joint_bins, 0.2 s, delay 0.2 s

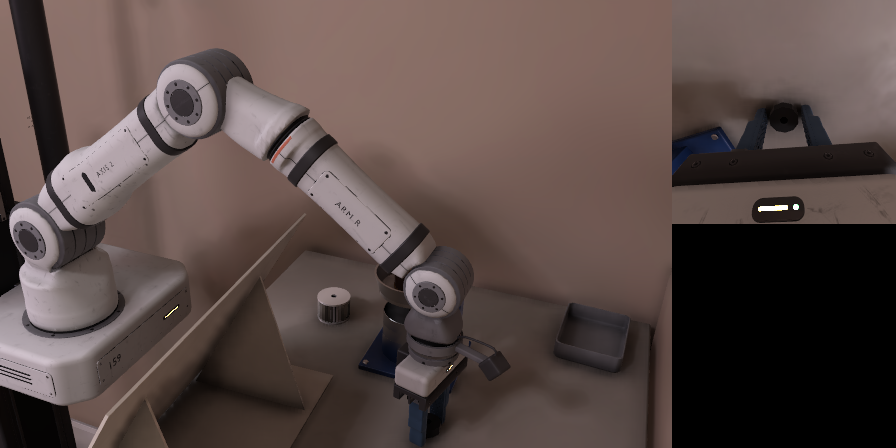R joints 3 45 81 0 53 -169, 691 -32 853, 0 1 -100, -25 -97 -1, 42. Torso joints 442. Base. Camera 846 -726 1499, -35 83 -44, 92 39 1

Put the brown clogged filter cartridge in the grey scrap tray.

128 126 128 128 130 128 107 128 128 128 128
